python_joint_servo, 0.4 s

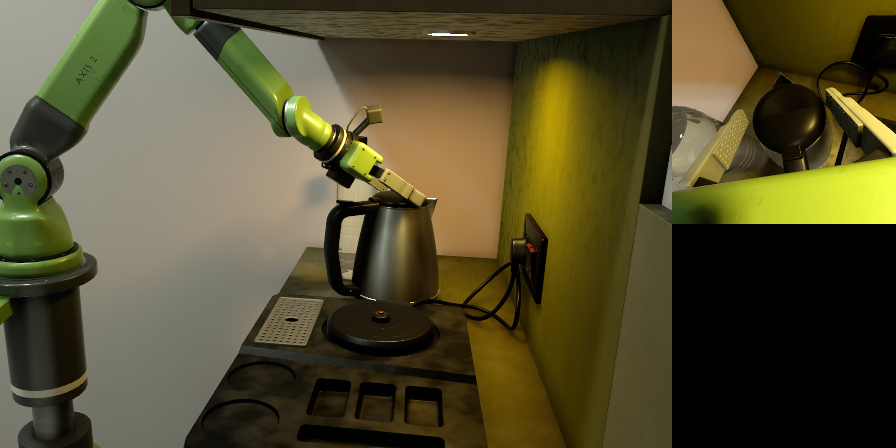R joints -5 30 109 125 23 32, 567 107 190, 77 32 -55, 39 -92 -1, 103. Camera 401 -932 411, 6 96 -26, 100 -5 2
arm.servo_j([-0.079, 0.517, 1.897, 2.177, 0.409, 0.553])
arm.gripper.move(0.103)

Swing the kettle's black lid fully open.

arm.servo_j([-0.079, 0.517, 1.896, 2.176, 0.408, 0.554])
arm.gripper.move(0.091)
